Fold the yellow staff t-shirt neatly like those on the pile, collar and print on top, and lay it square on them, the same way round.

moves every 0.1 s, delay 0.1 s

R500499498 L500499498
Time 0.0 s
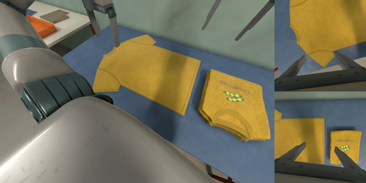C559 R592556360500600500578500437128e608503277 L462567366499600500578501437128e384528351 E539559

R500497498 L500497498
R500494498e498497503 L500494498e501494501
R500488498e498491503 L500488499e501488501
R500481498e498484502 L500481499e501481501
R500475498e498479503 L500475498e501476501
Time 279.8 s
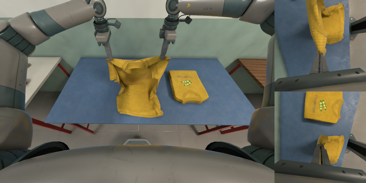C556 R541594380500600500500500400005e608520328 L456597380500600500500500400004e388541329 E500556

R501454477 L499454476e495477494
R501451474 L499451474499500499500e496466492
R501448472499499500500 L500448472498500499500e496458489
R500445470497499500500 L500445470e498452487
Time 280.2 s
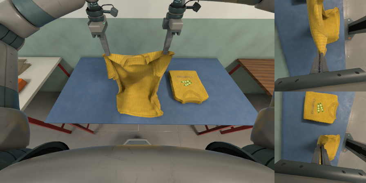C556 R541580373500600500500500400005e611512324 L456583373500600500500500400004e386534327 E500556

R500443468 L500443468497500500500e499451485
R500441467496500500500 L500441467497500500500e501449483
R501441465496500500500 L500441465496500500500e502450481
R501441464496500500500 L501441464496500500500e502450478
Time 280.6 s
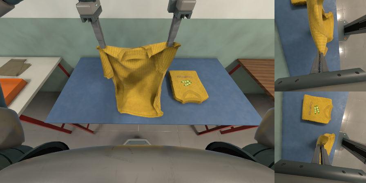C556 R541563364500600498501498400005e612503319 L456565364500600498500498400004e384518322 E500556

R501443463496500500500 L501443462496500500500e503452477
R501445462496500500500 L501445461496500500500e503453475
R500449461496500500500 L500449461496500500500e503457474
R500453460496500500500 L500453460496500500500e502465477
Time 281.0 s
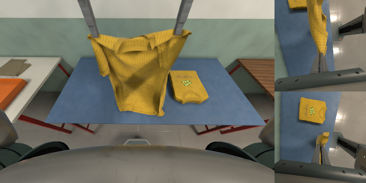C556 R541544353499600494501494400005e612494313 L456547352501600494501494400004e384501314 E500556

R500458459496500500500 L500458460496500500500e502473481
R500462459496500500500e499479482 L500462459495500500500
R501466460495500499500e498475477 L500466460495500500500
R501469461495500499500e498474476 L500469460495500500500
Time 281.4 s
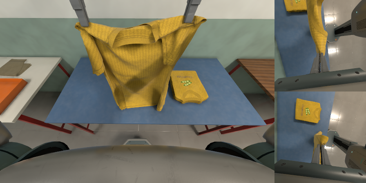C556 R541530340499599490501490401005e612487307 L456533340501599490501490401004e385491307 E500556

R500473462495500500500e499479479 L500472462495500500500
R500476464496500500500 L500475463496500500500
R500479466496500500500 L500479466496500500500
R501481469 L500482469496500500500
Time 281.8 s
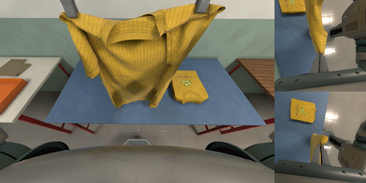C556 R541521328500599485501485401005e613480299 L456524328501599485501485401004e384486302 E500556

R501484472497500500500 L501485472
R501486475497500500500 L501486475497500500500
R500488477497500500500 L500488477
R500489478 L500489479497500500500e500493493
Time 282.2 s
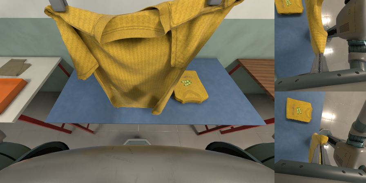C556 R541516319500598482501482402005e613477296 L457518319501598482501482402004e383483299 E500556

R500491480498500500500 L500491480
R500492482498500500500 L500492482
L500494487499500500500
R500496493
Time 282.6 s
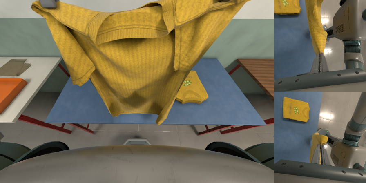C556 R541513313500598480501480402005e614476293 L457515313501598480501480402004e383481296 E500556

R500498497
hold
hold
hold
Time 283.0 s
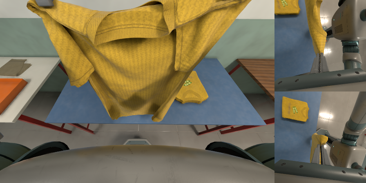C556 R541512312500598479501479402005e614476293 L457515311501598479501479402004e383481296 E500556

hold
hold
R500499497 L500499497
hold
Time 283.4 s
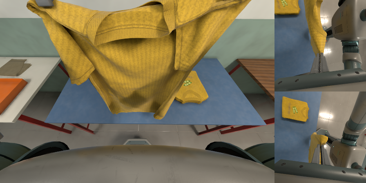C556 R541512312500598479501479402005e614475293 L457515311501598479501479402004e383481296 E500556

hold
hold
hold
hold
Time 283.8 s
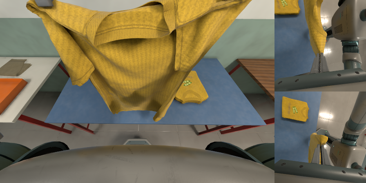C556 R541512311500598479501479402005e614475293 L457515311501598479501479402004e383481295 E500556

hold
hold
hold
hold
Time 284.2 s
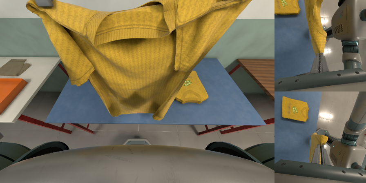C556 R541512311500598479501479402005e614475293 L457515311501598479501479402004e383481295 E500556

hold
hold
hold
hold
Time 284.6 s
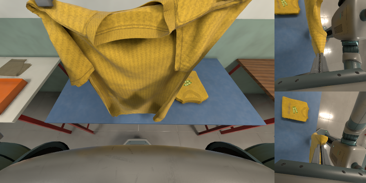C556 R541512311500598479501479402005e614475293 L457515311501598479501479402004e383481295 E500556

hold
hold
hold
hold
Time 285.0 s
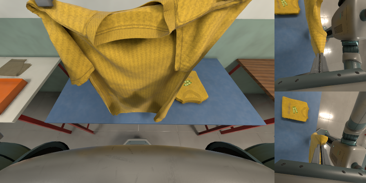C556 R541512311500598479501479402005e614475293 L457515311501598479501479402004e383481295 E500556

hold
hold
hold
hold
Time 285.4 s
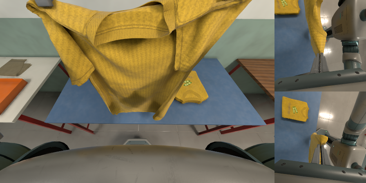C556 R541512311500598479501479402005e614475293 L457515311501598479501479402004e383481295 E500556

hold
hold
hold
hold
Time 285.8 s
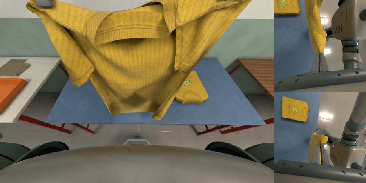C556 R541512311500598479501479402005e614475293 L457515311501598479501479402004e383481295 E500556

hold
hold
hold
hold
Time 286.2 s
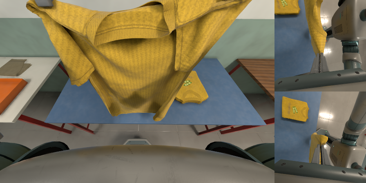C556 R541512311500598479501479402005e614475293 L457515311501598479501479402004e383481295 E500556

hold
hold
hold
hold
hold
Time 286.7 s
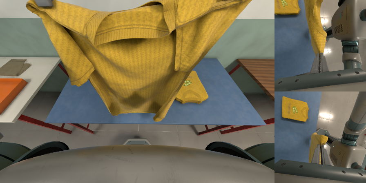C556 R541512311500598479501479402005e614475293 L457515311501598479501479402004e383481295 E500556

hold
hold
hold
hold
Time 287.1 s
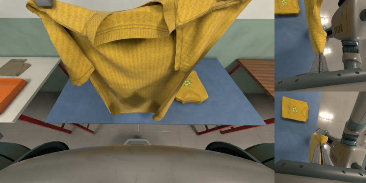C556 R541512311500598479501479402005e614475293 L457515311501598479501479402004e383481295 E500556

R500499498 L500499498
R500499493499500500500e500498497 L500499493499500500500
R500499487 L500499487
R500499481498500500500 L500500481498500501500
R501500478497500500500 L500500478497500501500
R501500477497500500500 L500500477
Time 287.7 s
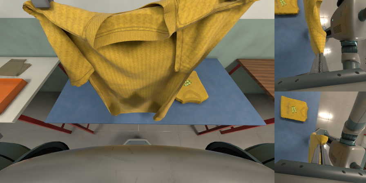C556 R541512309500598478501478402005e615475291 L457515308501598478501478402004e382481294 E500556

R501501476496500500500 L500501476496500500500
R500502475496500500500 L500502475496500500500e495499494
R500504473495500499500 L500504473495501500500e495499494
R500505472495500499500 L500505473495501500500
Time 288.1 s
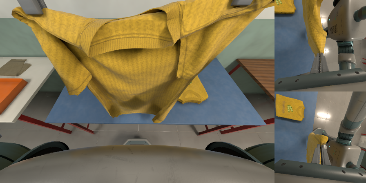C556 R542512302500597475501475403005e616475289 L456515301500597475501475403004e381480293 E500556

R500507472495500500500 L500507472495500500500
R500513472496500500500e508503495 L500513472495500500500
R500522474496500500500e510505495 L500520473496500500500
R501534475496500500500e511508498 L500533475496500500500
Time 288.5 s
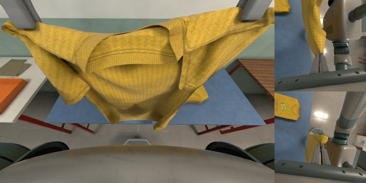C556 R542515293500595470501470405005e618475288 L457518293500595470501470405004e379480291 E500556

R500544478 L500543478
R500552484498500500500 L500551484498500500500
R500556491498500500500 L500555490498500500500e489520511
R501560496e509520515 L500559495e491521513
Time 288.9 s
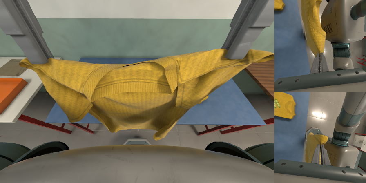C556 R542528286501594467501467406005e622478288 L457531286500594467501467406004e375484292 E500556

R501562498e508520516 L500562498e492522514
R501563498e506520517 L500563498e494523516
R500563499501500501500e504521520 L500562499e495524518
R500561504502500501500e502521522 L500561503502500500500e497524520
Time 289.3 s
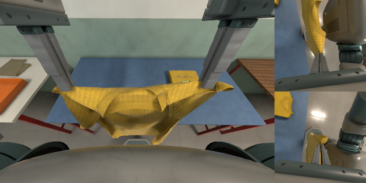C556 R542548285501594465501465406005e624484293 L456550285499594465501465406004e373491296 E500556

R500559510503500501500e500522523 L500559509503500499500e499525520
R500556518504500500500 L500556517504500500500
R500552523505500500500 L500552522504500500500
R500546526505500500500 L500546526505500500500
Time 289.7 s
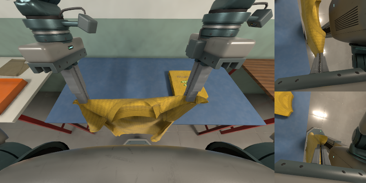C556 R542568289500594467501467406005e624491300 L456570288500594467501467406004e372499303 E500556

R500541528505500500500e497519519 L500541527505500500500
R500536528505500500500 L500536527506500500500
R500532528506500500500 L500532527506500500500
R500528528506500500500 L500528527505500500500e501514510
